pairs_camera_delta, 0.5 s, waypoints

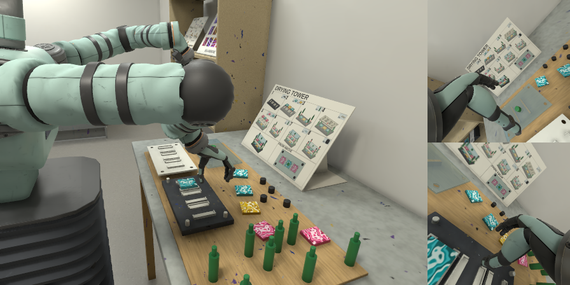R 3 102 758, -2 93 36, 97 -7 23, 59, tips 13 3 104, 20 75 105, 5 75 105. L -40 -161 889, -3 93 37, -93 11 -35, 81, tips 13 10 103, 18 -89 104, 3 -90 105. Base. Camera 450, 3 -93 -37

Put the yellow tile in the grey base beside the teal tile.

R: position x=+91 y=+37 z=-32 rotation rx=+0.4 ry=+7.4 rz=+3.8 grip=-1 thumb thumb_x=+0 thumb_y=+0 thumb_z=+0 index index_x=+0 index_y=+0 index_z=+0 middle middle_x=+0 middle_y=+0 middle_z=+0 | L: position x=+0 y=+0 z=+0 rotation rx=+0.0 ry=+0.0 rz=+0.0 | base forward=+0 left=+0 turn_left=+0.0
